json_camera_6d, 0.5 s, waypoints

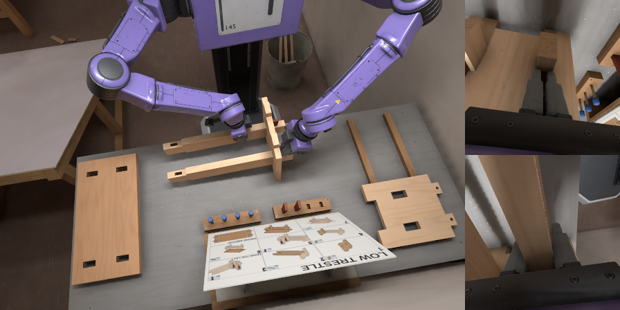R 38 -68 1043, 22 35 91, -18 -90 39, 28. L 168 -14 945, -30 42 86, 14 91 -39, 8. Base. Camera 1031, -4 -39 -92
{"right": {"position": [0.038, -0.068, 1.043], "rotation": [-0.958, 0.250, 0.140, -0.178, -0.903, 0.391], "gripper": 0.028}, "left": {"position": [0.168, -0.014, 0.945], "rotation": [0.942, -0.004, 0.334, 0.143, 0.909, -0.391], "gripper": 0.008}, "base": [0.000, 0.000, 0.000]}

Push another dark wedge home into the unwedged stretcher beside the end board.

{"right": {"position": [0.037, -0.069, 1.041], "rotation": [-0.957, 0.254, 0.138, -0.183, -0.901, 0.393], "gripper": 0.000}, "left": {"position": [0.177, -0.026, 0.924], "rotation": [0.938, -0.023, 0.346, 0.157, 0.918, -0.365], "gripper": 0.030}, "base": [0.000, 0.000, 0.000]}
